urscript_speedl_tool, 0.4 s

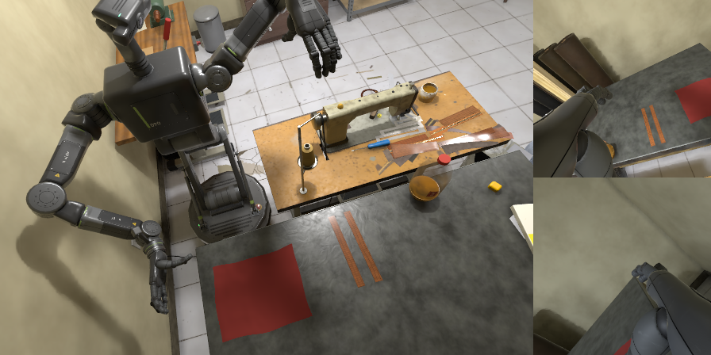R -384 876 154, 93 1 -36, -36 0 -93, 96, tips 15 -36 107, 21 130 107, 4 130 108, -13 131 104, -30 123 86. L 17 469 581, -8 99 -11, -45 6 89, 96, tips 15 36 106, 21 -130 107, 4 -130 108, -13 -131 105, -31 -125 84. Camera 1039, -12 86 49, 99 14 0

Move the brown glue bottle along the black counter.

speedl(in_tool([0.000, 0.000, 0.000, 0.00, 0.00, 0.00]), a=5) # right
rq_move(0) # right
set_thumb([0.000, 0.000, 0.000]) # right
set_index([0.000, 0.000, 0.000]) # right
set_middle([0.000, 0.000, 0.000]) # right
set_ring([0.000, 0.000, 0.000]) # right
set_little([0.000, 0.000, 0.000]) # right
speedl(in_tool([-0.182, -0.054, 0.026, 0.22, 0.37, -0.64]), a=5) # left
rq_move(0) # left
set_thumb([0.000, 0.000, 0.000]) # left
set_index([0.000, 0.000, 0.000]) # left
set_middle([0.000, 0.000, 0.000]) # left
set_ring([0.000, 0.000, 0.000]) # left
set_little([0.000, 0.000, 0.000]) # left
